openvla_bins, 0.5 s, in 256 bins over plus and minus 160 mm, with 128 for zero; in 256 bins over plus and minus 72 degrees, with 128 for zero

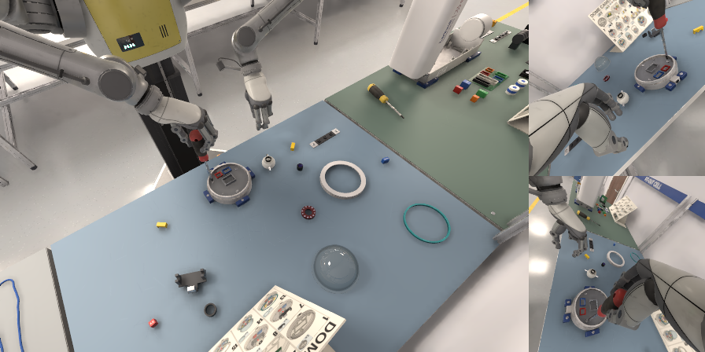R -169 -89 686, 6 59 81, 100 -4 -5, 26, tips 15 28 134, 25 70 135, 7 71 135, -11 65 132. L -22 -187 892, 4 59 81, -40 -73 55, 42, tips 14 -22 134, 26 -80 135, 7 -80 135, -11 -44 71. Base. Camera 705, -4 -59 -81

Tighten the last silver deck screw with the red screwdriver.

128 131 131 128 128 128 27 129 128 128 128 128 128 128 128 128 128 128 128 128 128 128 128 128 128 103 128 128 128 128 128 128 128 128 128 128 128 128 128 128 128
